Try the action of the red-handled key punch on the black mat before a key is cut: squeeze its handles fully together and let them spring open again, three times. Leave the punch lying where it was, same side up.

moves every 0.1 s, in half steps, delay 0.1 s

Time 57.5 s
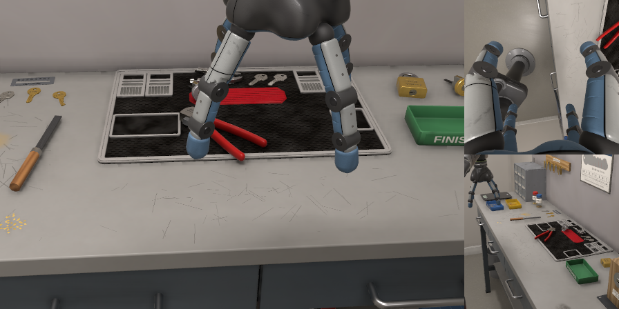C536 R511564353500600504579497562150t500414647i586500647m500586647r414500647e591529315

hold
Ri503500499r497500499
Ri511500495r489500495
Ri517500491r483500491
Ri519500489r481500489
Ri514500491r486500491
Ri512500491r488500491
Ri509500493r491500493
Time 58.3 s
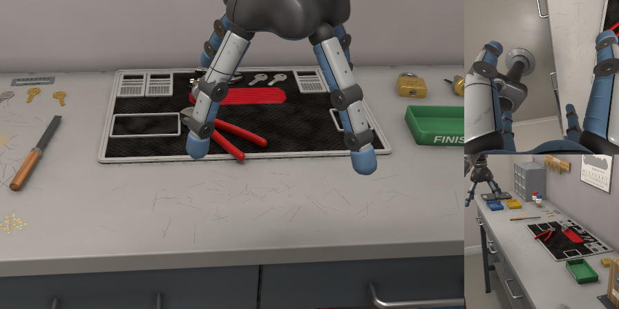C536 R511564353500600504579497562150t500414647i605500637m500586647r395500637e591529315

hold
Rt500501500i504500497r496500497
R500502507502500503500t500506500m500494500
R501506519506498508500t500511500m500489500
R502512540513496515500t500512500m500489500
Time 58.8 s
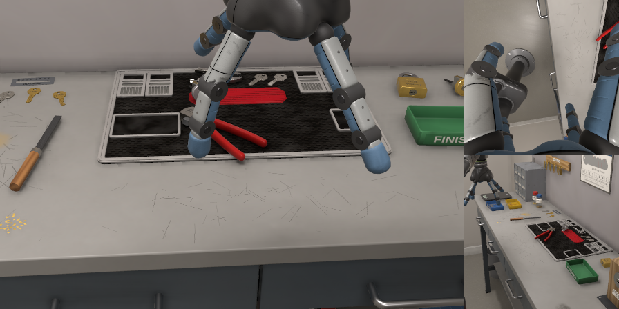C536 R511564353500600505579497562149t500418647i615500629m500582647r385500629e591529315

R502522568521494522500t500510500m500490500
R502532592527492527500t500507500m500489500
R501540608527490527500t500505500m500489500
R503548616528488525500t500505500m500489500
R500554620526488518500t500506500m500489500
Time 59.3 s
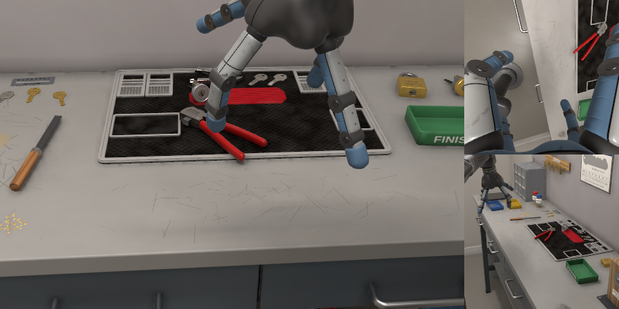C536 R511570369484597519576500565117t500432647i615500629m500565647r385500629e599528315

R500562623524488512500t500507500m500489500
R500570626520488508500t500508500m500489500
R496576624515488504500t500508500m500490500
R496582621511490502500t500508500m500495500
R494590615505490496500t500507500m500496500
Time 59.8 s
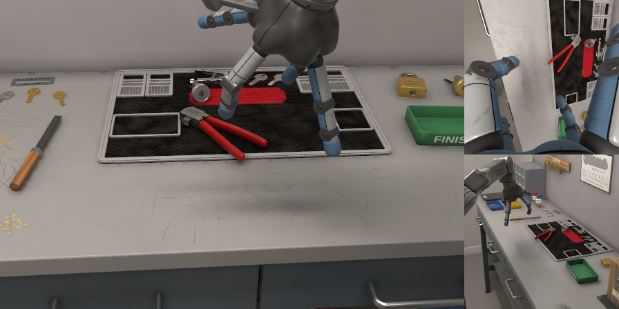C536 R510583395474592531570496571091t500443647i615500629m500550647r385500629e603535324

R492596609500492493500t500507500
R488604600490492490500t500504500
R487608588481492487500t500505500
R487606568475492486500t500503499i499500501m500495499r501500501
R489594550471494487500t500506499i497500503m500489498r503500503
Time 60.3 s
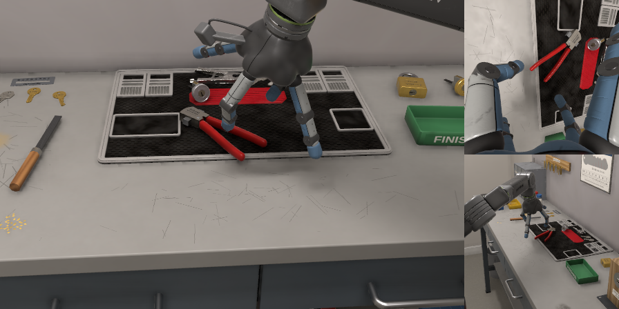C536 R509603416478595524565496576080t500452647i615500629m500547647r385500629e593552339

R489574530473496490500t500501500i500500499m500500499r500500499
R493552517480498492500i501500499m500503500r499500499
R496530508486500495500i502500498m500506501r498500498
R500514503493500497500
hold
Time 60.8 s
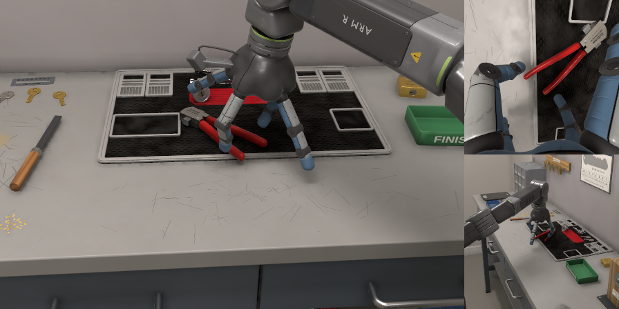C536 R507616421483598508563504577077t500454647i615500629m500546646r385500629e573570344

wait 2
R500500500
R501504502499500498500
R503508500
R504512499498500497500
R504514499498500497500
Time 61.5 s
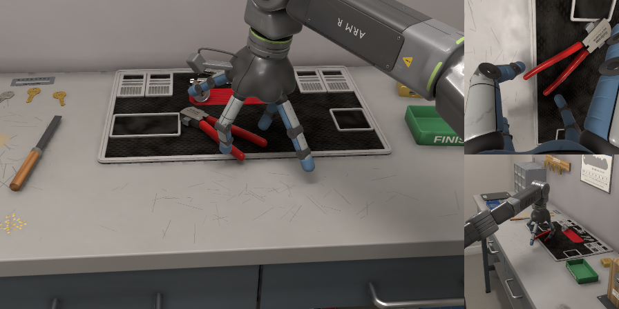C536 R507617421484599507563505577077t500453647i615500629m500547647r385500629e571572344

R506516501498500497500
R504516499498500497500
R506516501
R503516500
R501514502
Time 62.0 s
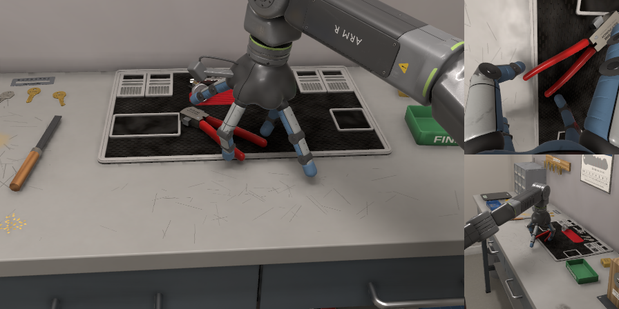C536 R508620420486599505563505577077t500453647i615500629m500547647r385500629e570573344

R500514500
R500514500
R500500500
hold
hold
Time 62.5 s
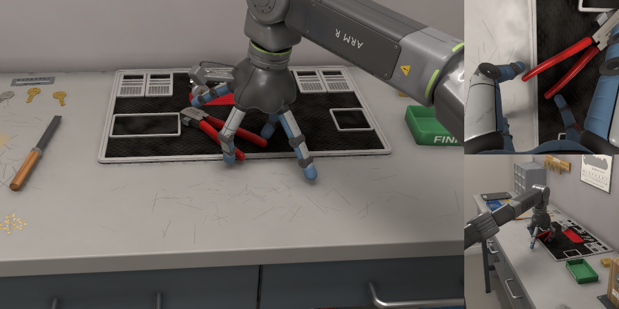C536 R509621421487599506563504577077t500453647i615500629m500546646r385500629e571573345

hold
Rm500502501
hold
Rt500503500m500498500
R499500498t500505500m500495500
Rt500505500
Rt500506500m500495500
Rt500506500m500495500
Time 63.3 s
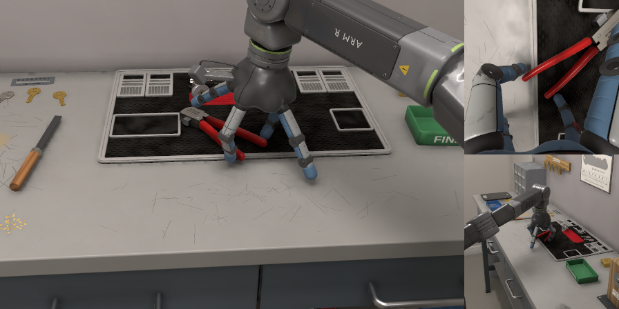C536 R509621421487599505563504577070t500457647i615500629m500544647r385500629e571574345

Rt500506500m500494500
Rt500506500m500494500
Rt500501500m500499500
Rt500509497i498500502m500486496r502500502
Rt500519493i494500505m500473490r506500505
Rt500526488m500463483
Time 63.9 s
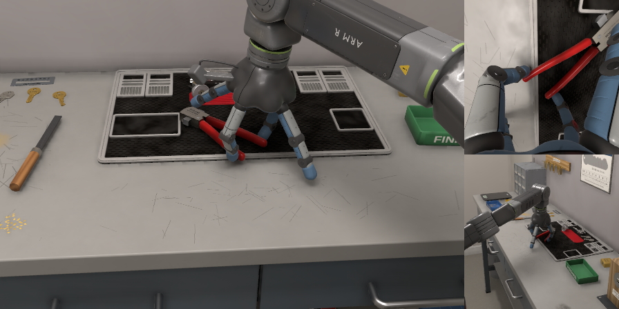C536 R508621420486599505563505577060t500463647i615500629m500539647r385500629e571574345

Rt500522490i494500505m500469485r506500505
Rt500519492i494500505m500476489r506500505
Ri494500505m500482493r506500505
Rt500515494i493500505r507500505
Rt500516493m500479490
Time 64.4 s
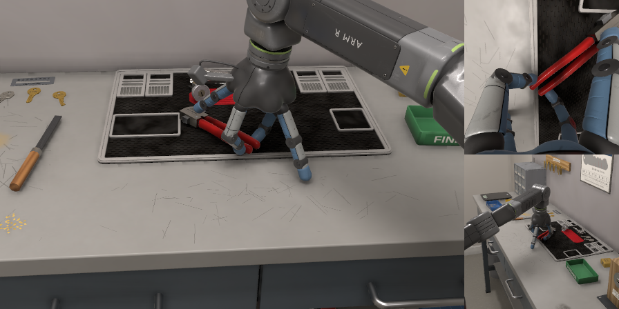C536 R508621420486599505563505577025t500480642i606500636m500520642r394500636e571574345

Rt500517492m500477488
Rt500510496i501500500m500487494r499500500
R501498502t500501499i503500498m500499499r497500498
Rt500499499m500501499
R500498500t500498499m500501499
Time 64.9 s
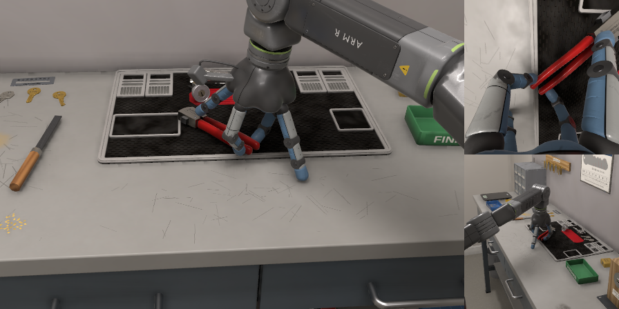C536 R508621420486599505563504577025t500480644i603500639m501521643r397500639e571574345

Rt500499499m499499499
Rt500501498m499498498
R500498500t500494500i505500497m499505500r495500497
Rt500486501i508500494m499513501r492500494
Rt500485501i506500495m499514501r494500495
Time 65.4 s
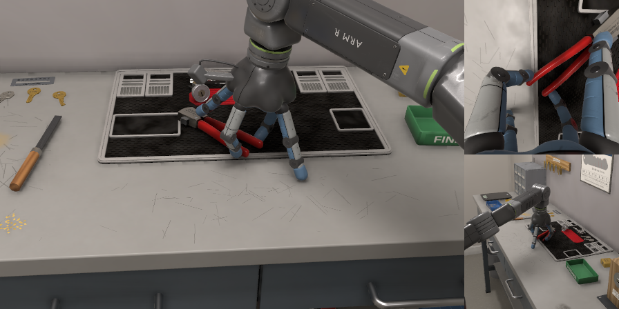C536 R508621421486599505563505577045t500470645i602500639m500531645r398500639e571574345

Rt500488500i506500495m500512500r494500495
Rt500495500i507500494m500506500r493500494
Rt500501501m500500501
Ri505500496r495500496
Rt500503500
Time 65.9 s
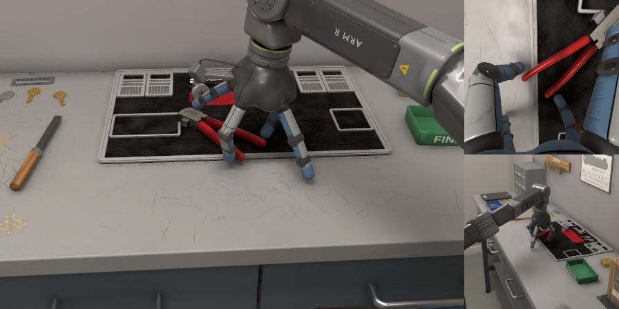C536 R508621421486599505563505577075t500454646i612500631m500545646r388500631e571574345

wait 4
Rt500504500m500495500
R500502500
Rt500504500m500494500
Rt500504500m500494500
Rt500499500m500494500
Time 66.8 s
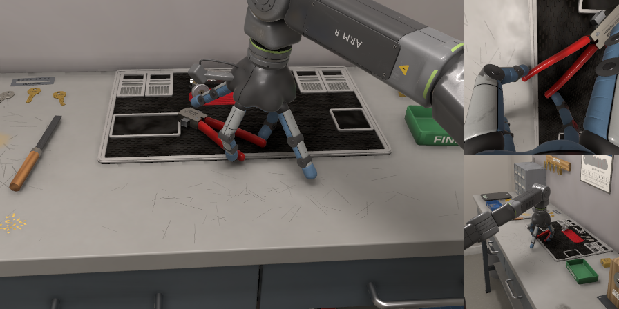C536 R508621421486599505563505577061t500461646i615500629m500538647r385500629e571574345

Rt500504499m500493498
Rt500514496i497500502m500480493r503500503
Rt500524491i494500505m500469485r506500505
Rt500525490i494500505m500466484r508500506
Rt500521491i494500505m500472486r507500505
Rt500515494i494500505m500483493r506500505
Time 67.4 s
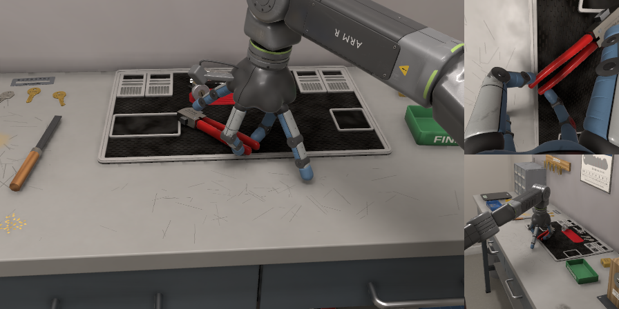C536 R508621421486599505563505577024t500477641i609500634m500517639r392500635e571574345

Rt500515494i493500505m500485494r507500504
Rt500516493i493500505m500483493r507500504
Rt500516493m500481491r504500503
Rt500513494i497500502m500483492r499500499
Rt500504498i501500500m500493496r498500499
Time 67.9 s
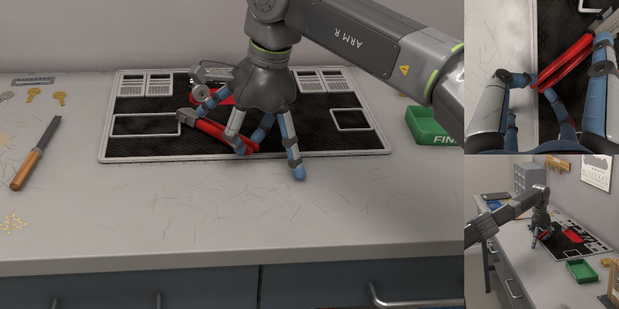C536 R509621421486599505563504577022t500480643i601500640m500518643r401500642e571574345

R500500500t500498500i503500498m500500499r496500498
Rt500497500m500501499
Rt500498499m500502499
Rt500500498m500501499r499500500
Rt500498499i504500497m500505500r498500499
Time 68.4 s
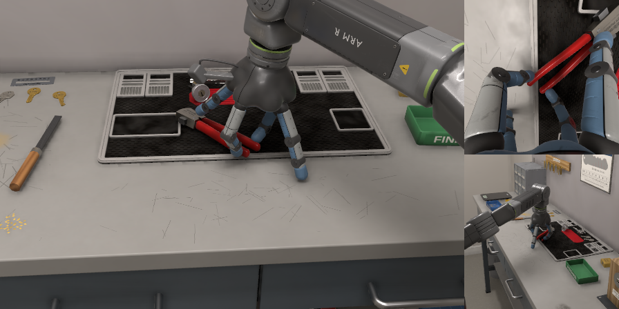C536 R508621420486599505563504577034t500472644i602500640m500522643r398500639e571574345

Rt500490501i508500494m500516503r493500495
Rt500485501i507500495m500522503r491500493
Rt500485501m500523503
Rt500489501i504500497m500518502r493500494
Rt500498501i504500496m500504501
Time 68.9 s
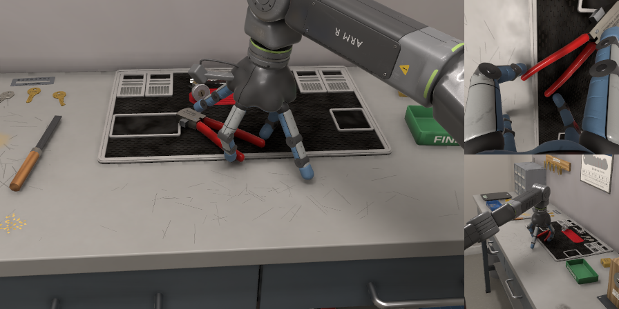C536 R509621421486599505563504577074t500455646i608500635m500545646r389500633e571574345

Rt500504501i504500496m500496501r497500497
Ri504500497m500493500
Rt500504500i507500494r497500497
hold
Ri504500496r497500497
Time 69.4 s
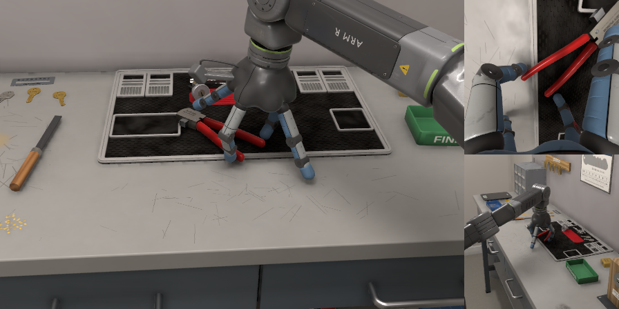C536 R509621421486599505563505577071t500457647i612500632m500543647r389500632e571574345

Rr496500496
Rr497500497
Rr497500498
hold
Rr496500497
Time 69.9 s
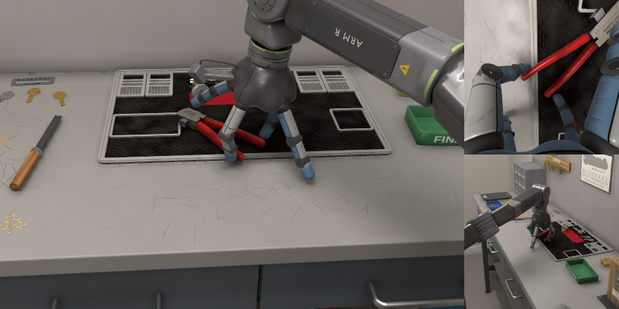C536 R509621421486599505563505577070t500458647i614500629m500543647r388500631e571574345

Rr498500498
Rt500505500m500495500
hold
Rt500505500m500495500
Rt500499500m500495500
Rm500495500
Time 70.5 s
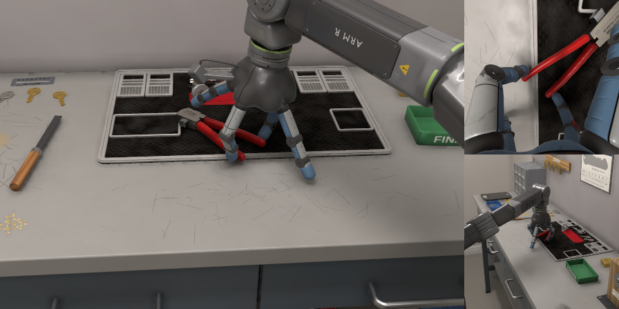C536 R509621421486599505563505577061t500462647i614500629m500539647r388500631e571574345

Rt500508498i499500501m500488497r499500499
Rt500520494i496500504m500476491r501500501
Rt500528489i494500505m500466483r505500504
Rt500523490i494500505r507500505
Rt500518493i494500505m500477490r507500505
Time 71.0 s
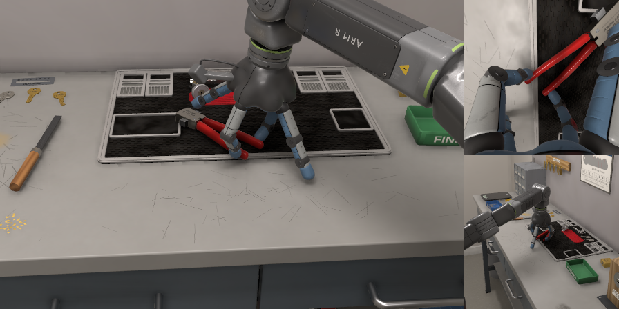C536 R509621421486599505563505577035t500473643i612500632m500524642r390500633e571574345

Rt500508499i494500505m501490498r507500505
Rt500504501i493500505m500498502r507500504
Rt500504501i496500503m500497502
Rt500507498m500493498r504500502
Rt500510497i498500501m500489496r505500503
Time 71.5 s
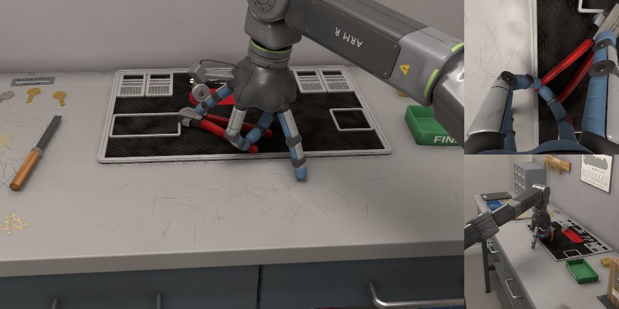C536 R509621421486599505563505577000t500489639i603500639m500504635r401500641e571574345

R497502500t500512497i499500501m500487495r506500503
hold
Rt500496506i513500489m500514510r481500486
R500502500m500510509
Rm500509508
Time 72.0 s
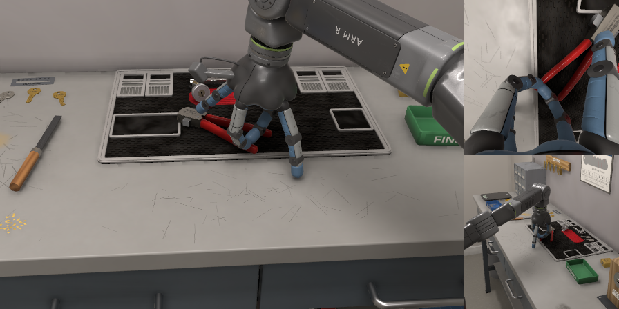C536 R508620421486599505563505577000t500490644i606500636m500503639r398500639e570573344

hold
Rm500506506
hold
Rm500506506r499500500
Rm500505506
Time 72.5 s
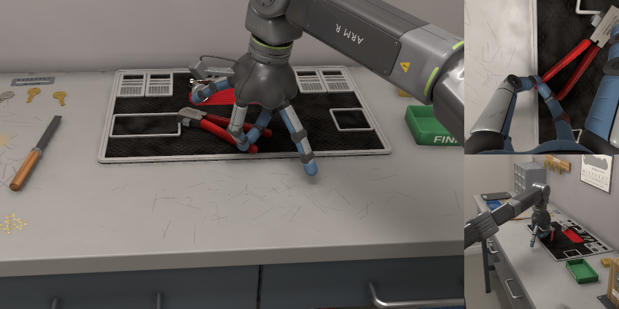C536 R509619421486599506563505577000t500488647i614500629m500501641r386500629e571573344

hold
Rm500504505
R497506500t500498500i500500501m500517506
R499494498t500492499m500527505
R499472496503500500500t500487499m500535504
R507434493507502503500t500483500i499500500m500534502
